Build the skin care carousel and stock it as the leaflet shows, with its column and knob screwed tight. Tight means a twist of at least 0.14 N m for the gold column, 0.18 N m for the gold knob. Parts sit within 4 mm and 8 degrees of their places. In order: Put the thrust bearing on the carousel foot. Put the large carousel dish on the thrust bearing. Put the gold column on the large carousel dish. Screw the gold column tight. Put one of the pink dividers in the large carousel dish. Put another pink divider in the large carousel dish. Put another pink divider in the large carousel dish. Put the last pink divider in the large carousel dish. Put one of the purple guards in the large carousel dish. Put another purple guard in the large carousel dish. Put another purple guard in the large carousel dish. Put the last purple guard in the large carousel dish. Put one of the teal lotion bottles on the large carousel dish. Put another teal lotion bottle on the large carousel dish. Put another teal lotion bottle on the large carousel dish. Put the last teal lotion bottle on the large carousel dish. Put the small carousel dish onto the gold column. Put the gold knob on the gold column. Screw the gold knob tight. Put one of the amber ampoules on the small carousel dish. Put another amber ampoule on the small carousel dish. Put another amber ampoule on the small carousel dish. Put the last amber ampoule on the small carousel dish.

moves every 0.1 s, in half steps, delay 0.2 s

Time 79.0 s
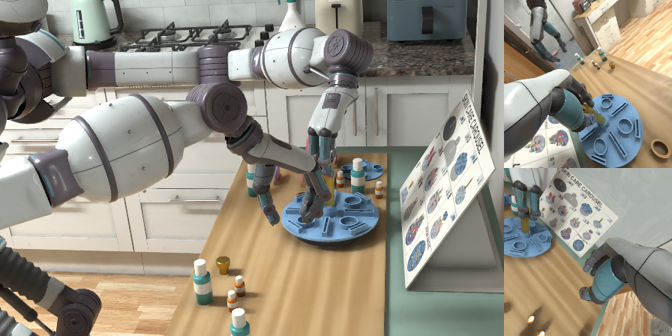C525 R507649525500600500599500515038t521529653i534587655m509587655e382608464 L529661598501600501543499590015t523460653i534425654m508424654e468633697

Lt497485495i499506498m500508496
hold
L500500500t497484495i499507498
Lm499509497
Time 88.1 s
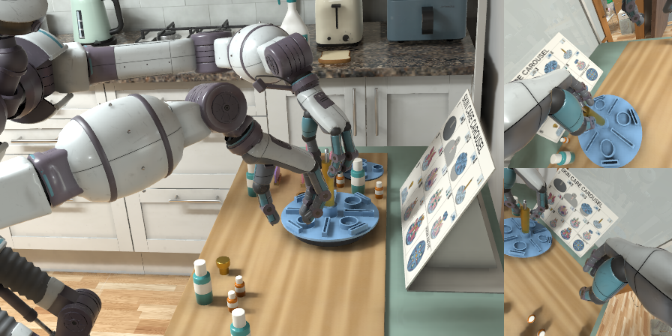C525 R506649525500600500599500515038t521529653i534587655m509587655e382608464 L529661597500600501422499562025t522465652i534420654m509419654e463627717

L499502498504396499500
L501500497504394499500t500501500e522482402
L499502498504394499500t499502501i500499500m500499500e519476394
L499502498506396500500i499498500e514442392
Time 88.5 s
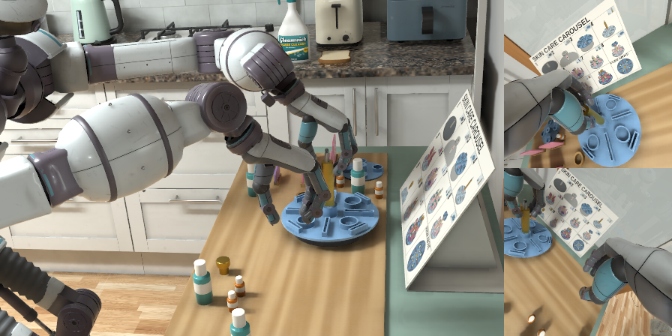C525 R506649525500600500599500515038t521529653i534587655m509587655e382608464 L529661597500600500400500497024t522464652i534420654m509419654e467624706

L500498500506428500500t499502501e507440426
L500494500506468498500
hold
Li500500501
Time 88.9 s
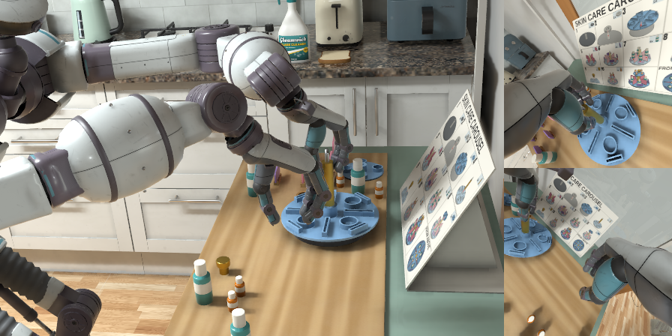C525 R507649525500600500599500515038t521529653i534587655m509587655e382608464 L530661596500600499421500438027t522466653i534418654m509418654e470616687

hold
hold
L500500500500502500500t500497500i500502500m500502500e500488500
L501500502500504500500t500495500i500505500m500504500e498478507
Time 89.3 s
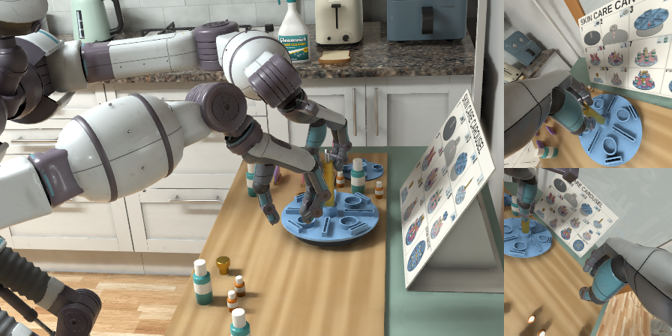C525 R506649525500600500599500515038t521529653i534587655m509587655e382608464 L529660597501600501426502433028t521467653i534418655m509417654e470615686

L501500502500506500500i500506500m500504500e498476507
Lt500496500i500506500m500505500e498482507
L500500500500504500500t500496500i500506500m500499500e497480509
L500500500500506500500t500494499i500504499m500503499e497478509
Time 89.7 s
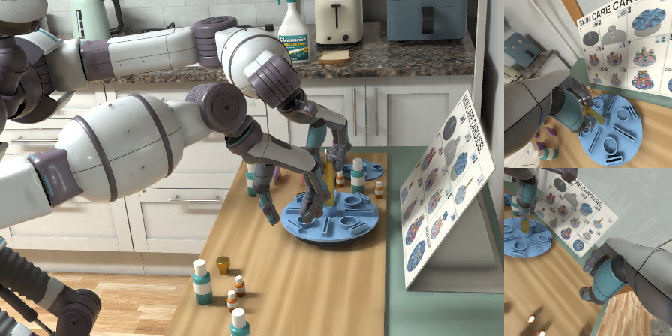C525 R506649525500600500599500515038t521529653i534587655m509587655e382608464 L530661597501600502424502435021t522463653i534422655m509420654e470612687

L500498500500506500500t502481494i498510496m500509496e497476505
L498500501499508503500t503474490i498513494m500513494e497478509
L500500500499532503500m500512495
L501498502500554500500t502473490i497515495m499514495
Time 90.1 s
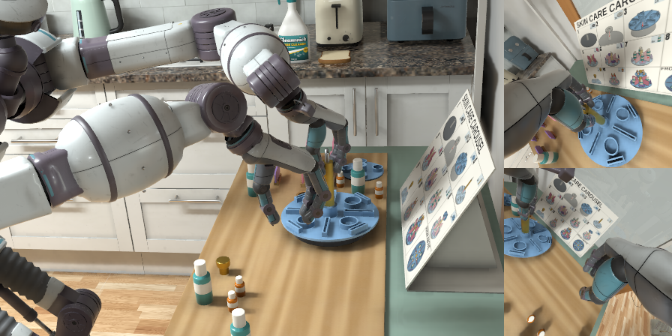C525 R506649525500600500599500515038t521529653i534587655m509587655e382608464 L530661597501600502422502438017t522461653i534425655m509422654e469607688

L499496503497554499500
L501496502497542499500t503469488i497516495m499515494
L501498502498536501500t503465485i497518493m499517492
L501498502498534501500t503464485i497518493
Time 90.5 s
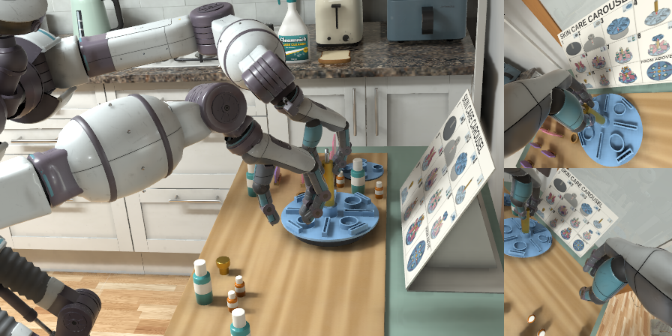C525 R506649525500600500599500515038t521529653i534587655m509587655e382608464 L529661597501600502407501463015t522459653i534425654m508423654e468606696

L501498502498534501500
L503496501498534501500
L503498501498532501500
L503498501498532501500
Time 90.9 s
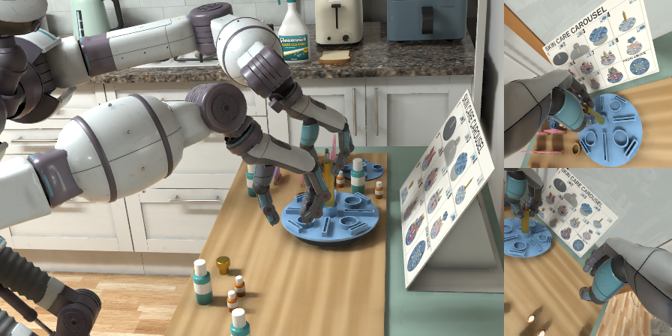C525 R506649525500600500599500515038t521529653i534587655m509587655e382608464 L529661597501600502401501488014t522459653i534426654m507424654e467608704

L503496501498534501500
L503496501498534501500
L503496501497534499500
L503496501497532499500e493500523
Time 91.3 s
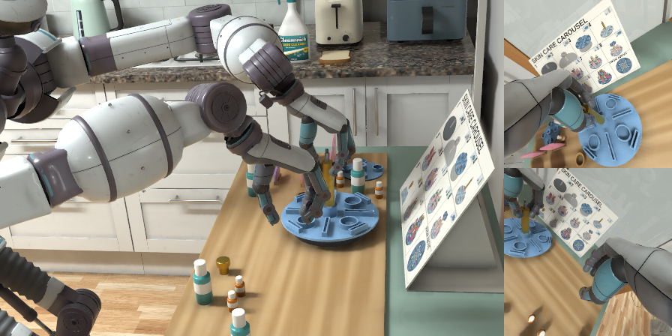C525 R506649525500600500599500515038t521529653i534587655m509587655e382608464 L529661597501600502401500512013t522459653i534427654m507424654e465610710

L503496501500532500500
L504496501500534500500
L504496501498534501500
L504496501498532501500
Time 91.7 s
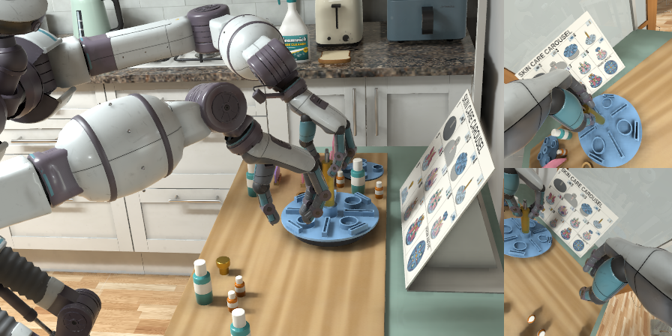C525 R506649525500600500599500515038t521529653i534587655m509587655e382608464 L529661597501600502405500533013t523459653i534427654m507424654e464611715

L504496499498524501500
L504496499498516501500t500464484m501515493
L504496499497512499500
L502496499499512498500
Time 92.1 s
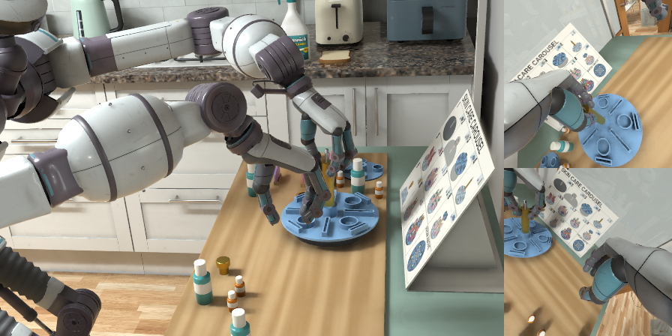C525 R506649525500600500599500515038t521529653i534587655m509587655e382608464 L529661597501600502416500555013t525460653i534427654m507425653e463613718

L501496497500512500500
L503496497498512501500t498464484
L501496497498512501500
L501496497498512501500e500496500
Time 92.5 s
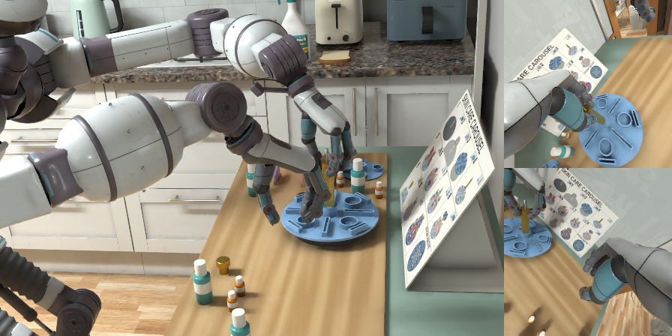C525 R506649525500600500599500515038t521529653i534587655m509587655e382608464 L529661598501600502421500562013t525460653i534426654m508425654e463614719

L503496497500512500500
L501496497500512500500t496464484m499514493
L501496497498512501500
L500500500500498500500
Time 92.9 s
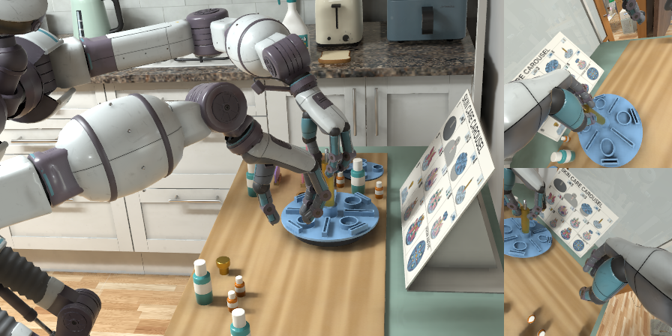C525 R506649525500600500599500515038t521529653i534587655m509587655e382608464 L529661598501600502426500568013t526460653i534426654m509425654e462614720

hold
hold
hold
L502500499
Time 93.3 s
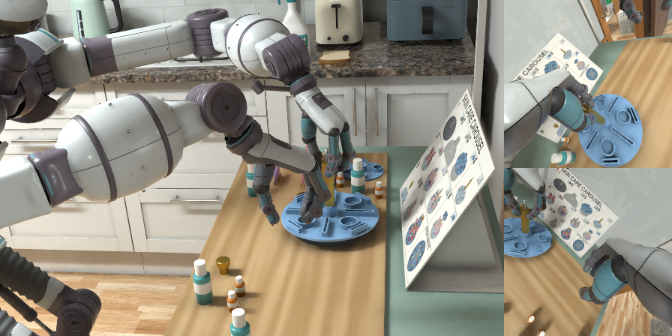C525 R506649525500600500599500515038t521529653i534587655m509587655e382608464 L529661598501600502427500568013t525459653i534426654m507425654e462614720

L502500499500502500500
L502500499500508500500t495465484
L504498499500512500500
L504498499498510501500
hold
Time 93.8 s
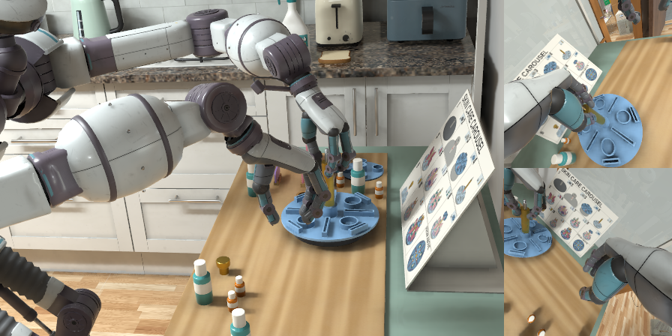C525 R506649525500600500599500515038t521529653i534587655m509587655e382608464 L529661598502600502428500570013t525459653i534426654m507425654e462615720

L502498499500502500500
hold
L504498499500502500500
L504498499500506500500t494465484
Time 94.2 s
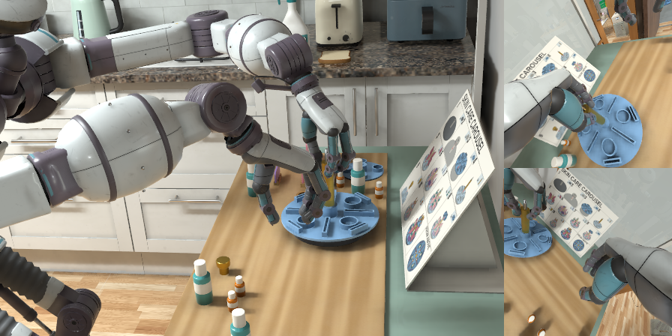C525 R506649525500600500599500515038t521529653i534587655m509587655e382608464 L529661598501600501431500573013t525459653i534426654m507425654e462615720

L504498499500510500500
hold
hold
L504498499500506500500t493465484
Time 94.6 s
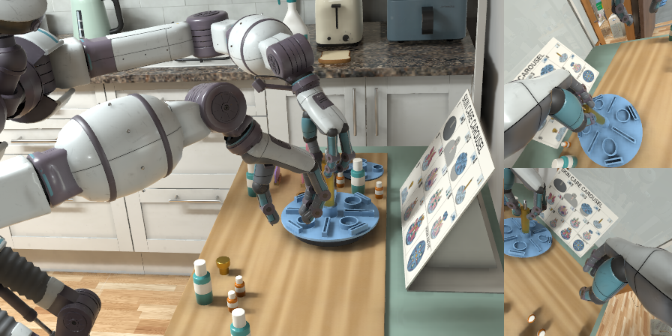C525 R506649525500600500599500515038t521529653i534587655m509587655e382608464 L529661598501600502434500575013t525459653i534426654m507425654e462616720

L504498499498510501500
hold
hold
hold
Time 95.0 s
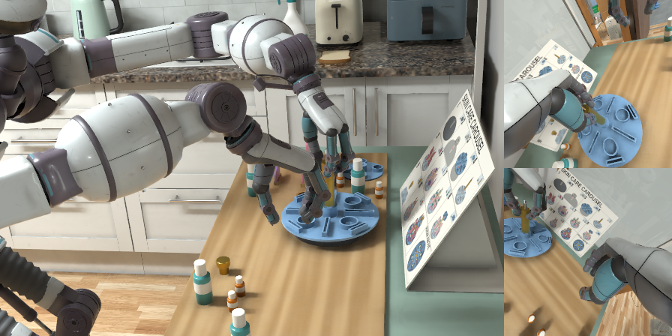C525 R506649525500600500599500515038t521529653i534587655m509587655e382608464 L529661598501600501437500578013t524459653i534426654m507425653e462616720

L500500500500500500500t492465484
hold
hold
hold
L500500500500500500500
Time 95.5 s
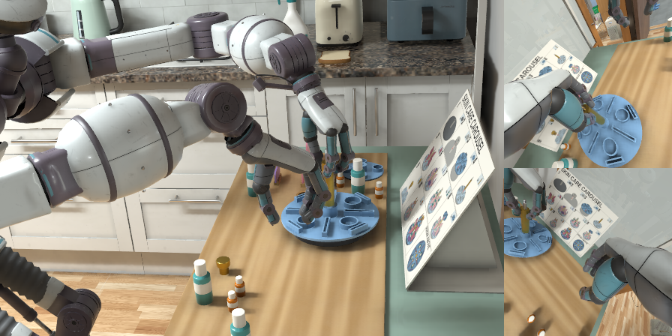C525 R506649525500600500599500515038t521529653i534587655m509587655e382608464 L529661598501600501436500577013t524459653i534426654m507424654e462616721

Lt491465484m501515493
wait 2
Lt494467486i497517494m500515494
Lt495484494i498508497m500507497
Lt499500500i499500500m500501500
Lt500501500i500499500m500499500
hold
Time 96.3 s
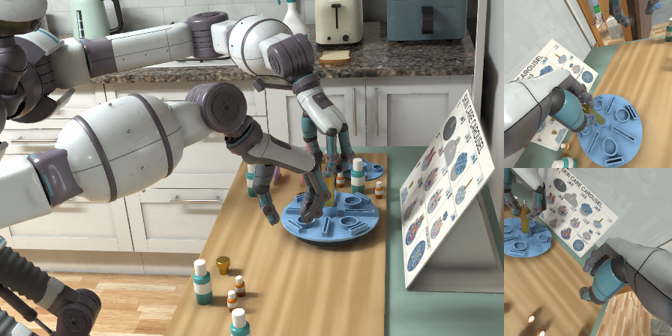C525 R506649525500600500599500515038t521529653i534587655m509587655e382608464 L529661598502600501436500576014t524459653i534426655m508424654e462616721

Lt499500500i500499500m500499500
Lt499501500i500499500m500499500
Lt499505500i499494500m500495500
Lt498508500i499491500m501492500
Lt498506500m501492500
Lt498502500i500497500m501497500
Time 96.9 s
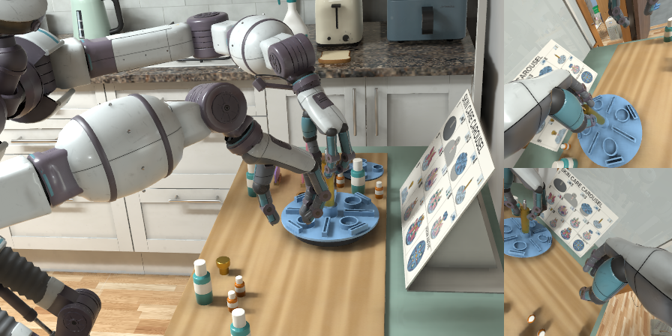C525 R506649525500600500599500515038t521529653i534587655m509587655e382608464 L529661598501600501436500577021t524463653i534423655m508420654e462616721

Lm501501500
Lm500503500
L502484499500502500500m500502500
L503456497500504500500
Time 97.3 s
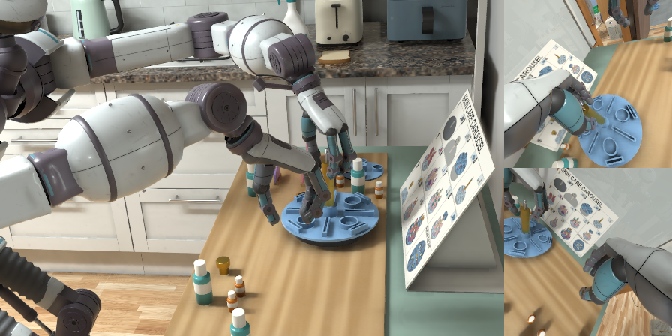C525 R506649525500600500599500515038t521529653i534587655m509587655e382608464 L529661598501600501436500577033t522468653i534416655m509414654e462616721

L503430497
L500414500e501458491
L498422513500494500500e494454506
L496440531500488500500
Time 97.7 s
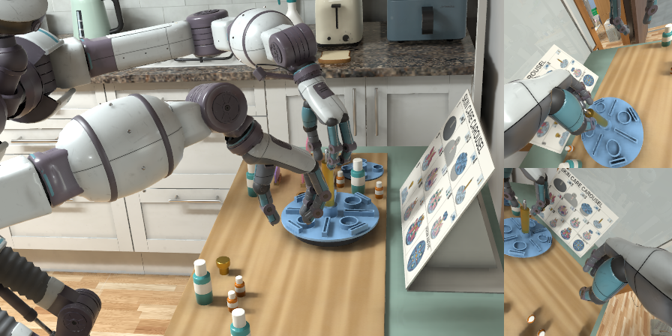C525 R507649525500600500599500515038t521529653i534587655m509587655e382608464 L529656597501600501438500578031t522468653i534416655m509416654e463614720

L492466558499482498500
L487490582499474498500
L488506601499466498500
L486520608499464498500e454504589
